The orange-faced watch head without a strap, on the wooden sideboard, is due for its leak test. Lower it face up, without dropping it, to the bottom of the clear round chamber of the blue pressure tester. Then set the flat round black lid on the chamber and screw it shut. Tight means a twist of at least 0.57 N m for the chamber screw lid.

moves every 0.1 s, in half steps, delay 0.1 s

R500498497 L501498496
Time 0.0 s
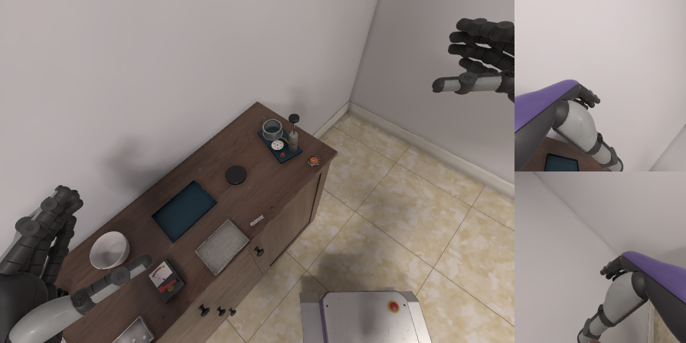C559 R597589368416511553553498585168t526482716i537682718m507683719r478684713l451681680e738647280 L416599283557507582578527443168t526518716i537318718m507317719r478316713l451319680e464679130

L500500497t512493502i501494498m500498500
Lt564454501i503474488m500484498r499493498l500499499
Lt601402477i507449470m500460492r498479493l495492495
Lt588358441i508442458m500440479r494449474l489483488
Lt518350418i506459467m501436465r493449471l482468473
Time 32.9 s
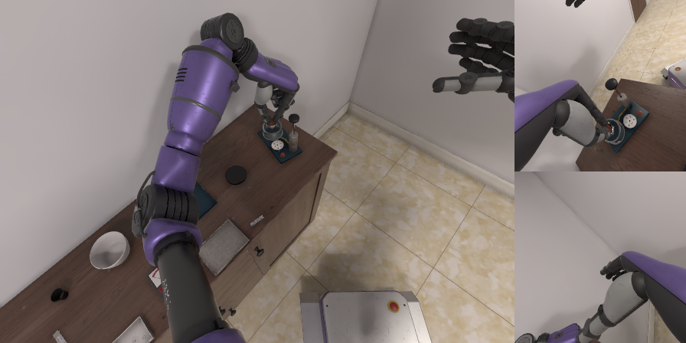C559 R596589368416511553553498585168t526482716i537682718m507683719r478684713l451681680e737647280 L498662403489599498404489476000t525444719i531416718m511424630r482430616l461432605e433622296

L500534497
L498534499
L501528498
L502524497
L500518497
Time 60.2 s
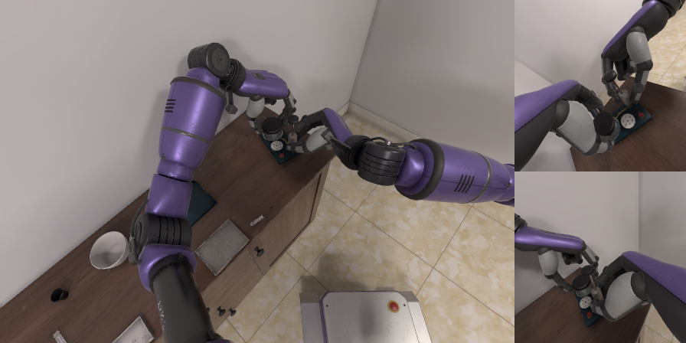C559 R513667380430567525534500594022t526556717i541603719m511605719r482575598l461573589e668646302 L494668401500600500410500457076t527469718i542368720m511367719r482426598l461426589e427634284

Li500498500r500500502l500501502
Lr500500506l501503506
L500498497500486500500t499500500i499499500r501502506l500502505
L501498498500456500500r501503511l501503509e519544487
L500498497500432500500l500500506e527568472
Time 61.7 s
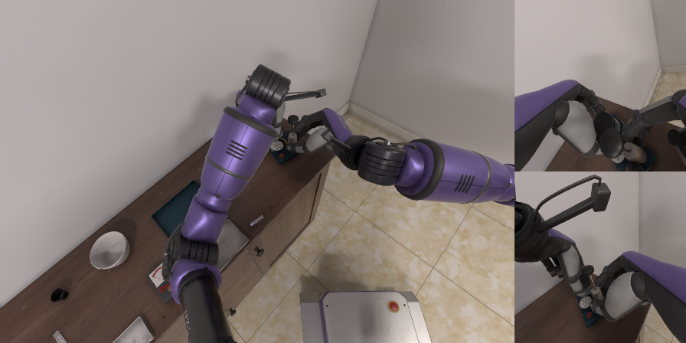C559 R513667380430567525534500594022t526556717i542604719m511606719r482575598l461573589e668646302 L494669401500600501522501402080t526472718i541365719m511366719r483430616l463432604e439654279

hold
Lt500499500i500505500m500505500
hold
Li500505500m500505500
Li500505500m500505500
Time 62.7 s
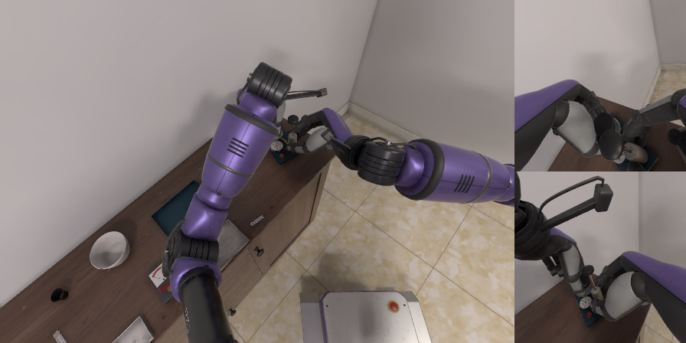C559 R513667380430567525534500594022t526556717i542604719m511606719r482575598l461573589e668646302 L494669401500600500521500402071t527471718i541374719m511374719r483430615l463431603e439653279

Lt501475496i499510498m499510497r500500495
L500496497500520500500t501475496i499511498m499511497r500500495l501499496
L500498497500556500500m500512497r500499495l501499496
L498498499498580499500i499512498r500499495l501499496
L497496498500584497500r500499495l500499496
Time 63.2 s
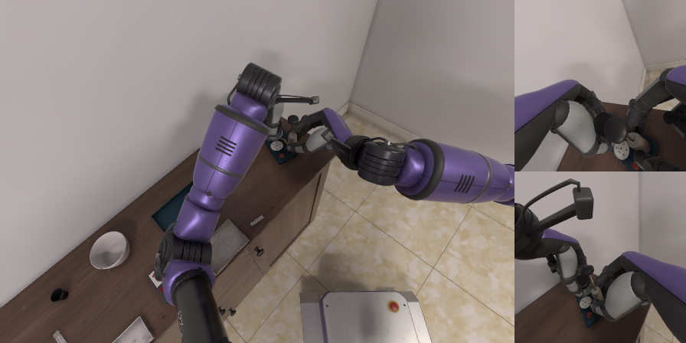C559 R513667380430567525534500594023t526556717i542604719m511606719r482575598l461573589e668646302 L494669401497600499486499401069t527470718i541374719m511374719r483429607l463429596e432650277

L497496498502580494500m500511497r499499495l500499496
L497496498502578494500
L497496498499576494500i499511498r499499495l500499496e498460530
L498496499500572497500
L498496499500570497500
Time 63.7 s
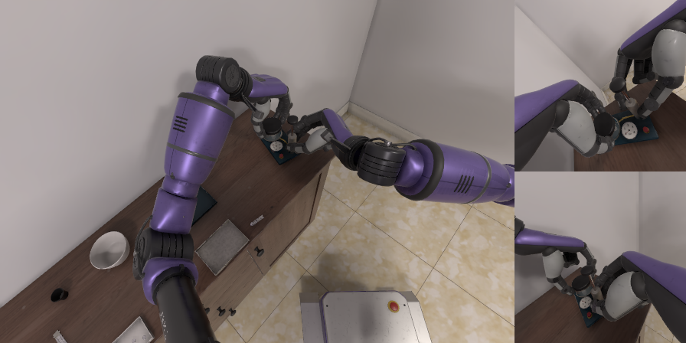C559 R513667380430567525534500594023t526556717i542604719m511606719r482575598l461573589e668646302 L494669401499600500422499437069t528470718i542375719m511375719r482428600l462428590e426640280

L498496499500552497500t499475496r500497498l500499499
L500496500500522497500
L498494499500502500500
hold
Lt499477496r499499499
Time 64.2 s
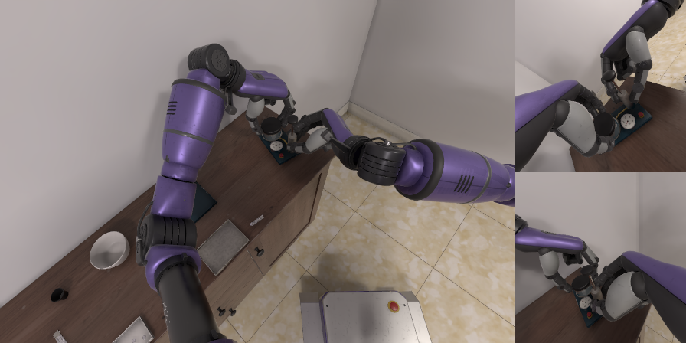C559 R513667380430567525534500594023t526556717i542604719m511606719r482575598l461573589e668646302 L494669401500600500409500458069t527470718i542374719m511374719r483426598l461427589e429637285

Lt499489499i499505499m500505499r500499500
Lt501500500i500499500m500499500r500501500
Rt501512497m500492497 Lt500502500i500498500m500498500r500501500
Lt500503500i500497500m500497500
Lt499503500i500497500m500497500
Lt499503500i500494500m500494500r500501503l501502503
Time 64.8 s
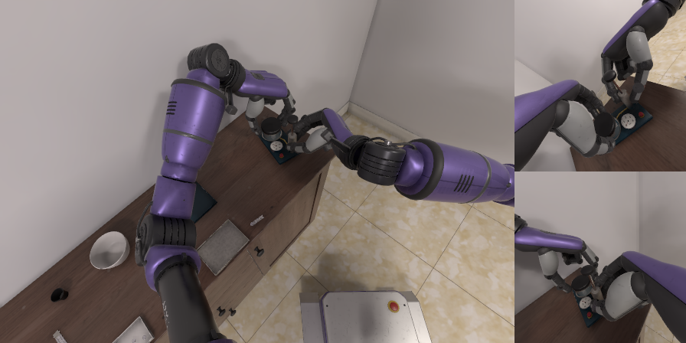C559 R513667380430567525534500594022t526556717i542604719m511606719r482575598l461573589e668646302 L494668401500600500410500457076t528473718i542371719m512371719r483426598l461427589e429637285

Lt499500500r500501507l500502506
Lt499497500r500502506l501503510
L502500497500480500500r500502511l501502508
L501500498500450500500l501500505e505534479
L501498496500430500500r500501508l501500503
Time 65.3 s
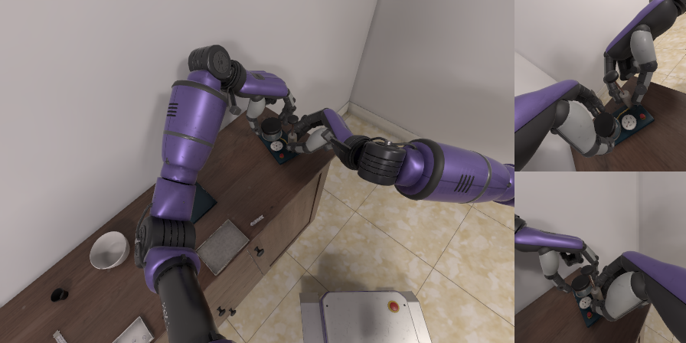C559 R513667380430567525534500594022t526556717i542604719m511606719r482575598l461573589e668646302 L494669401500600499418499442080t526472718i542366719m512366719r483429611l462430600e428640281

L500496497503424500500l501500503
L501498498502426501500r500500503
L502498497502428501500t500499500l501501502
L504498498502426501500
L505498496499422502500l501501502
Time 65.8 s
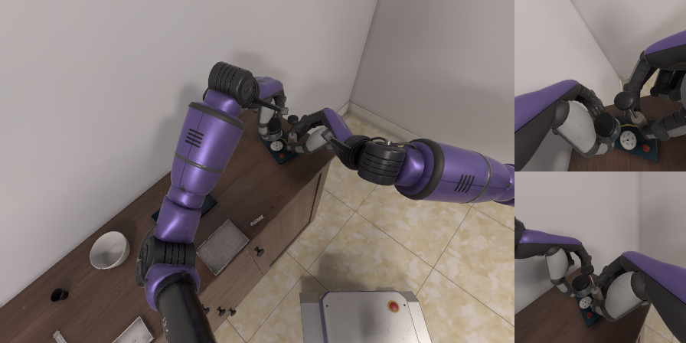C559 R513667380430567525534500594022t526556717i542604719m511606719r482575598l461573589e668646302 L494669401501600501478501403080t526472718i542366719m511366719r483430615l463431603e428648274

L504498498498420503500
L506498499498440503500
L506498499498472506500t501498500
hold
L501496498498504503500
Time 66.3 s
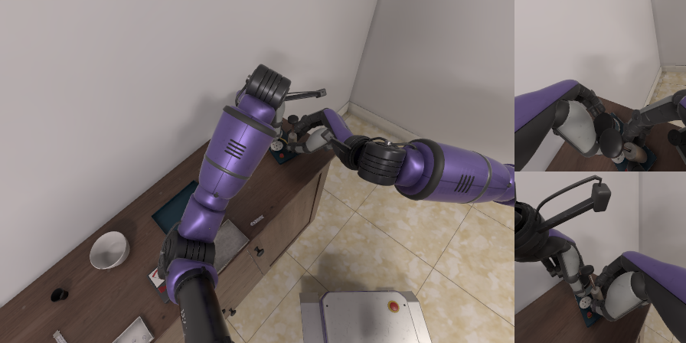C559 R513667380430567525534500594022t526556717i542604719m511606719r482575598l461573589e668646302 L494669401500600501522501402080t526472718i542366719m511366719r483430615l463431604e437652279

Lt501497499
Lt501498499i500501500m500501500
Lt500499500i500505500m500505500
hold
Lt499500500i500505500m500505500
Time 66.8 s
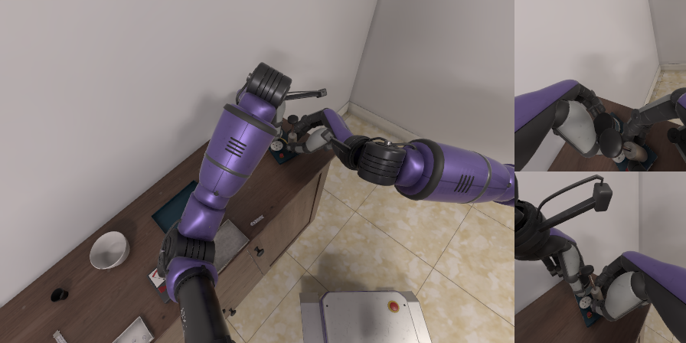C559 R513667380430567525534500594022t526556717i542604719m511606719r482575598l461573589e668646302 L494668401500600500520500402076t527471718i542370719m511370719r483430615l463431604e437652279

Li500505500m500505500
Li500505500m500505500
Lt500499500i500505500m500501500
L501498498t500491500i499503500m499503499r500500499l500500499
Lt501476497i498508498m499510497r500499495l500499496
Lt502463493i498515497m499516495r500500495l501500495
Lt503461492i498517496m500517494r500500495l501499496
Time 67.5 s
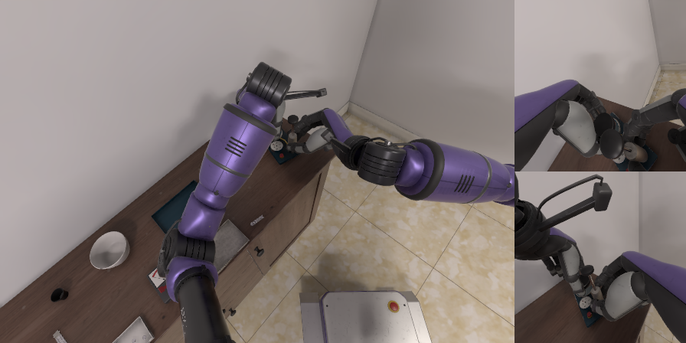C559 R513667380430567525534500594022t526556717i542604719m511606719r482575598l461573589e668646302 L494668401500600500520500402070t526470718i541374719m511374719r483429612l463431602e437652279

L498498499500522500500t503460491i498519496m500519494r500500495l501499496
L498498499500558500500t503461492r499499495l501499496
L498498499498580499500r499499495l501499496
L497498498500582497500r499499495l500499496
L497498498501578496500
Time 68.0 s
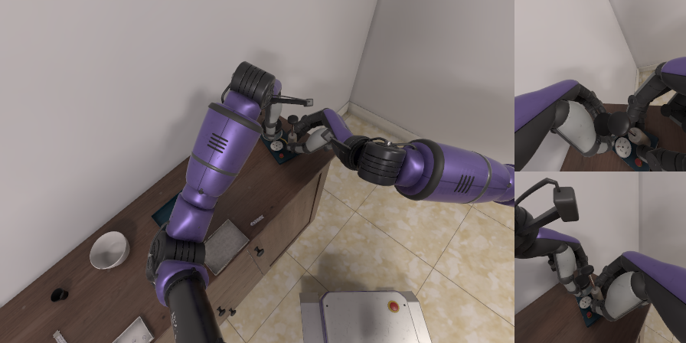C559 R513667379430567525534500594023t526556717i542604719m511605719r482575598l461573589e668646302 L495669401498600499477498403068t527469718i541375719m511375719r483429605l463429595e428646277

L497498498502574494500m499518495r500499495l500499496
L497498498501572496500
L496498499501570496500t501460491r500498497l500499497e514462542
L497498500501570498500
L497498500501554498500r499498498l500499498
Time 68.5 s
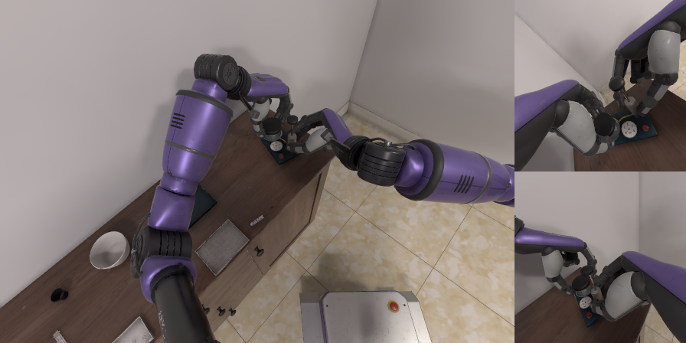C559 R513667380430567525534500594023t526556717i542604719m511605719r482575598l461573589e668646302 L495669401499600500419500442068t528469718i541375719m511375719r483428599l462428590e426637282

L497496500501526498500
Lt500461491r499497498
hold
hold
L498498499500498500500t500480497i499510498m500510497r500501500
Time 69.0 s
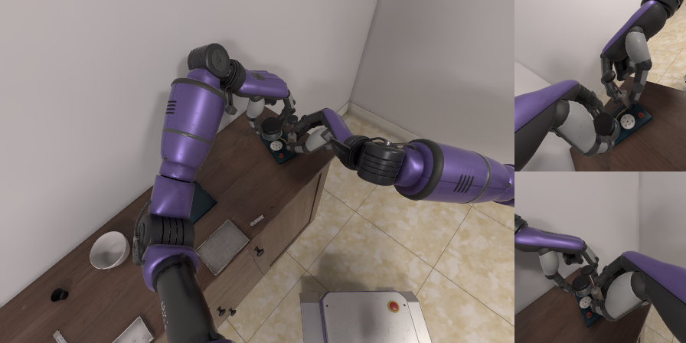C559 R513667380430567525534500594022t526556717i542604719m511606719r482575598l461573589e668646302 L495669401500600500409500458068t528469718i541375719m511375719r482425597l461427589e428636284

Lt501500500i500500501m500501500l500500501
Rt502512497 Lt500501500i500498500m500499500
Lt500502500i500497500m500497500
Lt500503500i500496500m500496500l501500500
Lt499504500i500493500m500492500r500501503l501501503
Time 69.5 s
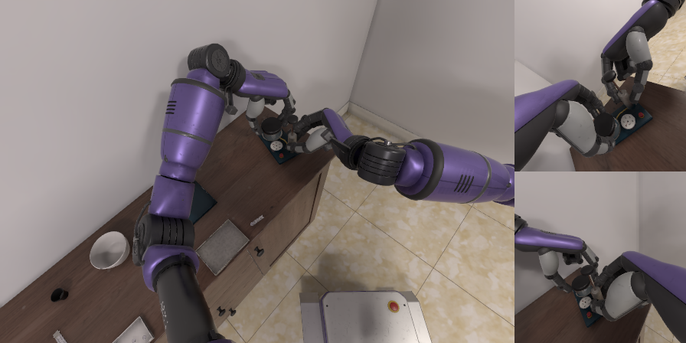C559 R513667380430567525534500594023t526556717i542604719m511606719r482575598l461573589e668646302 L494669401500600500410500457075t528472718i542371720m511371720r482426598l460427589e428636284

L500496497t499502500r501505506l503505505
Lt499498500m500496500r500503510l501502505
Lr500501506l502502509
Lt499497500r500500505l501501507
L501498498500484500500i500501500r500500504l501501503
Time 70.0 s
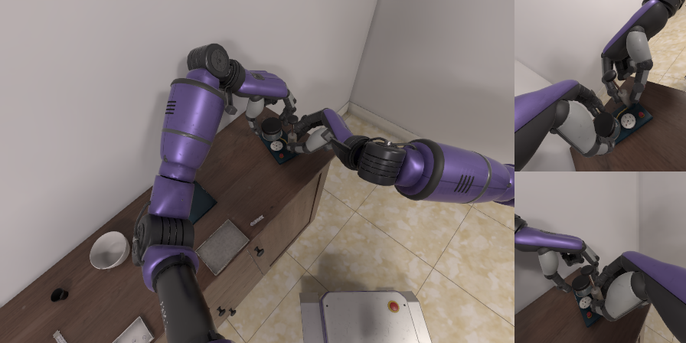C559 R513667380430567525534500594023t526556717i542604719m511605719r482575598l461573589e668646302 L494669401500600500410500457081t527472718i542365720m511365720r483429608l462431599e428636284

L501498498500454500500l500500503e508532486
L500498497500432500500r500500504l501500503
L501500496502426501500r500500504l501500503
L501498496502426501500r500500504l501500503
L502498497502428501500
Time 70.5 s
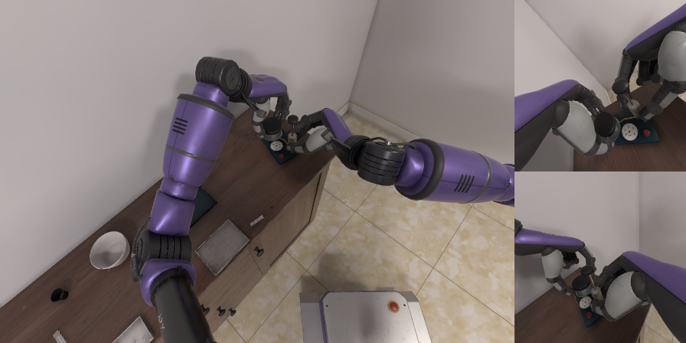C559 R513667380430567525534500594023t526556717i542604719m511605719r482575598l461573589e668646302 L494669401500600500448500414080t526471718i542366720m511365720r483430614l463431603e424644276

L502500497502428501500
L504500498499424502500
L504500498498418503500e576526539
L506496499498432503500
L507498497497466505500
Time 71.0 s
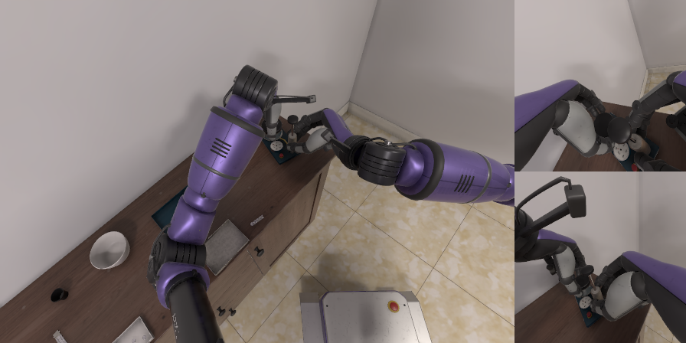C559 R513667380430567525534500594023t527556717i542604719m511605719r482575598l461573589e668646302 L494668401503600502518501402080t526472718i542366720m511365720r483429615l463431605e435652277

Lt501499500
L500498500
hold
Lt500498500
Lt500499500i500504500m500504500
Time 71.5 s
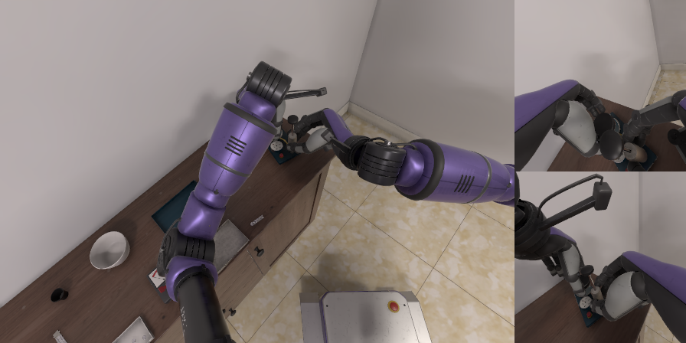C559 R513667380430567525534500594023t527556717i542604719m511605719r482575598l461573589e668646302 L494669401500600500521500402080t527472718i542366720m511365720r483429615l463431605e437651280

Li500506500m500506500
Li500506500
Li500506500m500506500
Li500506500m500506500
Li500501500m500506500
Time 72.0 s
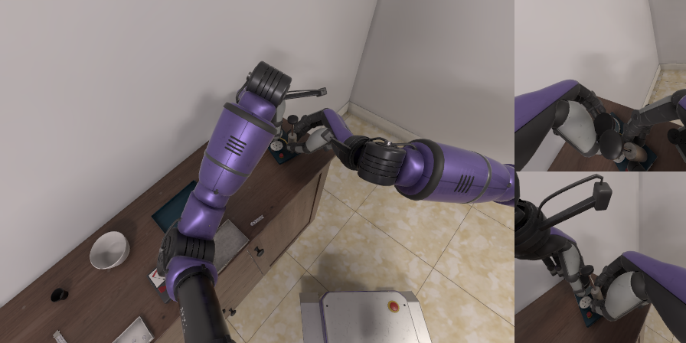C559 R513667380430567525534500594023t527556717i542604719m511605719r482575598l461573589e668646302 L494669401500600500521500402073t527472718i542373720m511373720r483429615l463431605e437651280

Lt500493499i499503499m500502499l500500499
Lt501478497i499509498m500508497r500500496l500500496
Lt502465494i498516497m500514495r500500495l501499495
Lt502461492i498519496m500517494r500500495
L500498497502504501500t502460491i498521495m499519494r500500495l501499496
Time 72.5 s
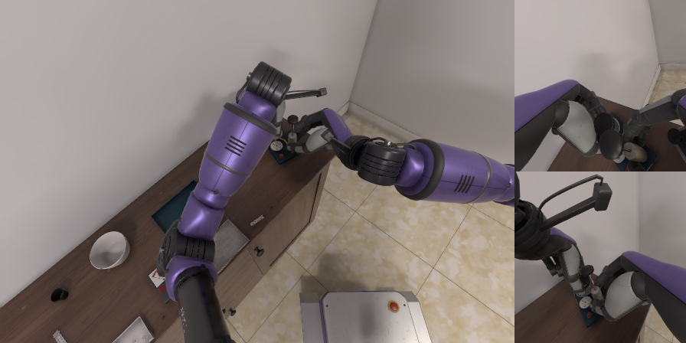C559 R513667380430567525534500594023t527556717i542604719m511605719r482575598l461573589e668646302 L494669401500600500521500402069t527469718i542374719m511374719r483430611l463431600e437651280

L500498497500534500500r500499495l501499496
L500498497500568500500r500499495l501499496
L497498498501582498500r500499495l501499496
L497496498501580496500r499499495l500499496
L497496498501576496500
